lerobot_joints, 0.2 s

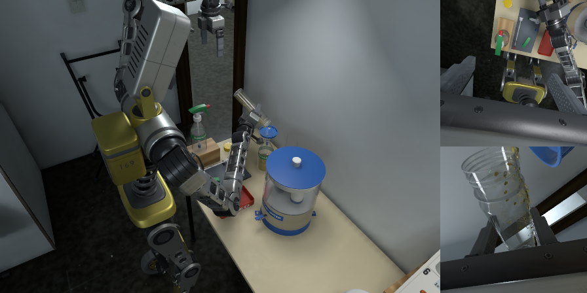R joints 27 5 -47 91 -8 -19 148, 548 111 299, 77 64 -1, -31 36 -88, 47. L joints 156 30 -121 84 -37 105 -134, 367 168 618, 0 0 -100, 0 -100 0, 110. Torso joints 483. Base. Camera -144 -829 1151, 35 65 -68, 87 -48 -1
{"right_j1.pos": 27.5, "right_j2.pos": 4.6, "right_j3.pos": -47.1, "right_j4.pos": 91.0, "right_j5.pos": -7.8, "right_j6.pos": -19.1, "right_j7.pos": 148.3, "right_grip.pos": 43, "left_j1.pos": 156.2, "left_j2.pos": 29.9, "left_j3.pos": -121.0, "left_j4.pos": 84.3, "left_j5.pos": -37.0, "left_j6.pos": 105.1, "left_j7.pos": -134.3, "left_grip.pos": 100, "t1.pos": 483.1, "forward.pos": 0.0, "left.pos": 0.0, "turn_left.pos": 0.0}

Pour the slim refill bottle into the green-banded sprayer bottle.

{"right_j1.pos": 27.5, "right_j2.pos": 4.6, "right_j3.pos": -47.1, "right_j4.pos": 91.0, "right_j5.pos": -7.9, "right_j6.pos": -19.2, "right_j7.pos": 148.3, "right_grip.pos": 34, "left_j1.pos": 156.2, "left_j2.pos": 29.9, "left_j3.pos": -121.0, "left_j4.pos": 84.4, "left_j5.pos": -37.0, "left_j6.pos": 105.1, "left_j7.pos": -134.3, "left_grip.pos": 100, "t1.pos": 483.1, "forward.pos": 0.1, "left.pos": 0.0, "turn_left.pos": 0.0}
